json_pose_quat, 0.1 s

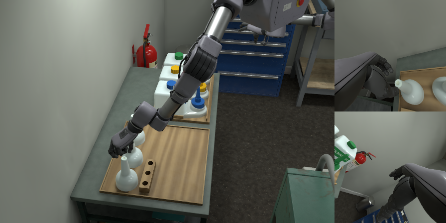R 309 -300 329, 56 -32 -77, 83 26 49, 96, tips 15 -12 123, 26 105 124, 5 106 125, -16 106 122, -40 102 103. L 124 725 208, 0 0 -100, -35 -94 0, 42, tips 15 -19 124, 23 -75 125, 5 -75 125, -11 -40 66, -27 -38 60. Base. Camera -753 1213 1234, 59 -50 -63, -65 -76 -1
{"right": {"position": [0.309, -0.300, 0.329], "rotation": [0.336, 0.605, 0.719, 0.060], "gripper": 0.096, "thumb": [0.015, -0.012, 0.123], "index": [0.026, 0.105, 0.124], "middle": [0.005, 0.106, 0.125], "ring": [-0.016, 0.106, 0.122], "little": [-0.040, 0.102, 0.103]}, "left": {"position": [0.124, 0.725, 0.208], "rotation": [0.001, 0.984, -0.176, 0.000], "gripper": 0.042, "thumb": [0.015, -0.019, 0.124], "index": [0.023, -0.075, 0.125], "middle": [0.005, -0.075, 0.125], "ring": [-0.011, -0.040, 0.066], "little": [-0.027, -0.038, 0.060]}, "base": [0.000, 0.000, 0.000]}

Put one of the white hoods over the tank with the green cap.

{"left": {"position": [0.124, 0.725, 0.193], "gripper": 0.035, "thumb": [0.015, -0.026, 0.123], "index": [0.023, -0.072, 0.125], "middle": [0.005, -0.073, 0.124], "ring": [-0.011, -0.040, 0.065], "little": [-0.027, -0.038, 0.059]}}
